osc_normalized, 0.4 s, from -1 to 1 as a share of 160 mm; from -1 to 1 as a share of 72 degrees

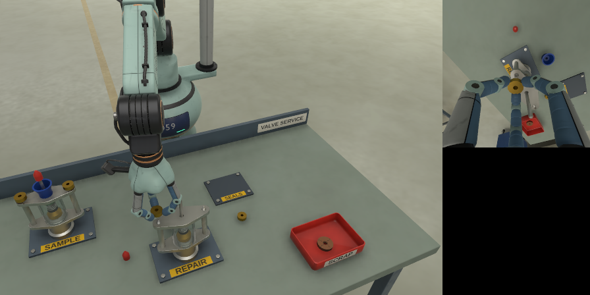R 599 -174 995, 0 -1 -100, -51 86 0, 23, tips 0 -21 146, 16 10 145, -17 9 145. Base. Camera 1126 -243 1566, -73 31 -61, 40 92 0

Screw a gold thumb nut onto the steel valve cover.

[0.001, -0.005, -0.058, 0.000, 0.000, 0.000, 0.88, 0.000, 0.000, 0.000, 0.004, -0.007, -0.001, 0.000, 0.000, 0.000, 0.000, 0.000, 0.000]
